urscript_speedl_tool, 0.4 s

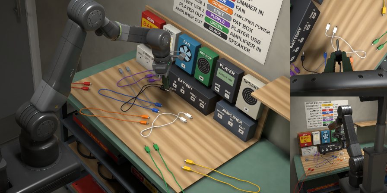R 177 1146 1516, 23 97 -5, -24 0 -97, 15. Base. Camera 1357, 5 63 78, 100 -7 0

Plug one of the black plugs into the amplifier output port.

speedl(in_tool([0.117, 0.235, -0.010, 0.16, -0.06, -0.70]), a=5)
rq_move(254)
set_base([0.000, 0.000, 0.000])
